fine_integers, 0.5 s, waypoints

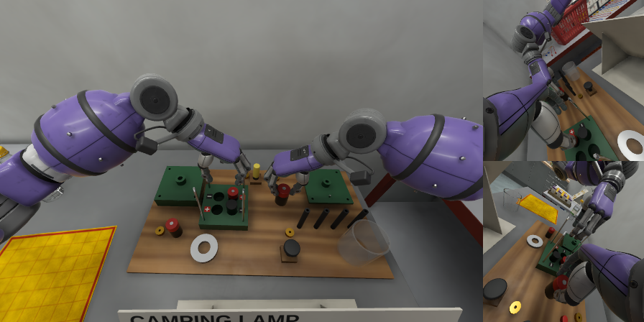R 449 -107 887, 1 0 -100, 21 98 0, 25, tips 15 25 124, 25 64 126, 6 66 125, -10 43 56. L 447 41 936, 0 2 -100, 1 100 2, 51, tips 15 -13 125, 23 -80 125, 6 -79 125, -10 -40 66. Base. Head 0 47. Camera 174 -1 1288, 68 0 -73, 0 -100 0
44913,-10697,88671,3283,31175,25,2480,1472,2516,12441,2500,6380,12589,565,6613,12519,-1013,4318,5560,44741,4101,93640,-165,-31402,-256,5110,1514,-1349,12465,2334,-7968,12512,609,-7949,12509,-996,-4004,6599,0,0,0,16,8200

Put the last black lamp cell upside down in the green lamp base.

45055,-645,94739,12401,28901,-49,1022,1702,4391,11954,2261,5223,12211,565,5898,12282,-1012,4322,5553,41159,15073,94980,7017,-30631,-73,5122,1525,-1284,12383,2330,-7960,12514,604,-7942,12491,-999,-4017,6583,-7,5,0,16,8192
